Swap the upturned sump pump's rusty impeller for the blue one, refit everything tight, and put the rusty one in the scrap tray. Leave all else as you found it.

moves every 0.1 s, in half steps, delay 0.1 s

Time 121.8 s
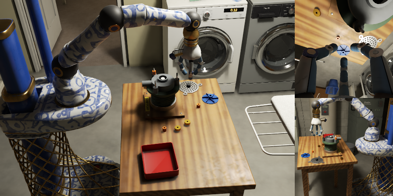C537 R538698554501600500510500600034t500475647i522513647m479513646e462618529

R412460530501518503500
R409476532501518503500
R404494532501518503500
R406508533501516503500
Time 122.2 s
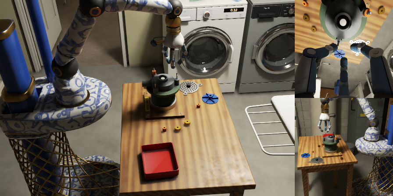C537 R519688561501600500524500597034t500475647i522513647m479513646e445605534

R418522529501512503500
R439532521
R462534511502504501500
R481528507
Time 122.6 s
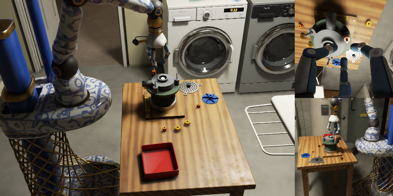C537 R502692568500600500533500594034t500475647i522513647m479513646e432598539

R493514503
R497504501
R500500500
hold
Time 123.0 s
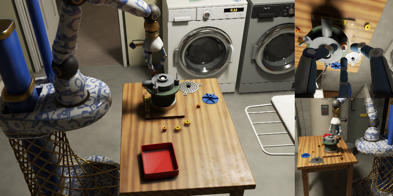C537 R499696568500600500534500594034t500475647i522513647m479513646e431598540

hold
hold
R500510500t500506500i496497500m504498500
R500522500
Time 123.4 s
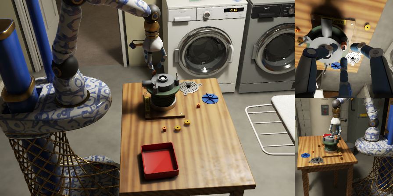C537 R499696568500600500534500594034t500475647i522513647m479513646e431598540

R500528500t500506500i495497500m504497500
R500530500t500506500i495498500m504497500
R500524500t500506500i495498500m504497500
R500514500t500506500i495497500m504498500
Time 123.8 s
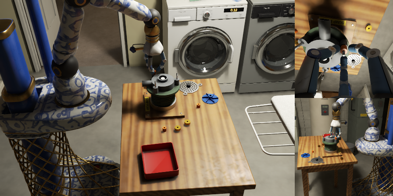C537 R499702569500600500534500594022t500483647i517510647m483510646e435599539

R500506500t500506500i495497500m504498500
R500502500t500501500i495497500m504498500
Rt500504498i496497498m504498498
Rt500510495i489493493m511494494
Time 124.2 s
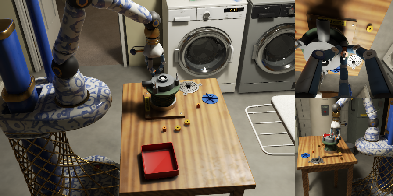C537 R499704568500600500534500594013t500487648i513508648m486508647e436600538

Rt500516491i482490488m517490489
Rt500516491i481489487m518489488
Ri482490488
hold
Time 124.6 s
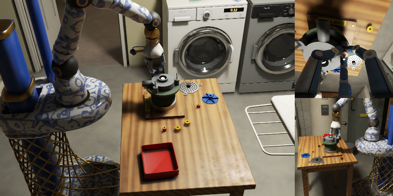C537 R499704568500600500534500594010t500489646i511507646m487507646e436600538

Ri483490489
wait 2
R500496500
R500480500
R499462502
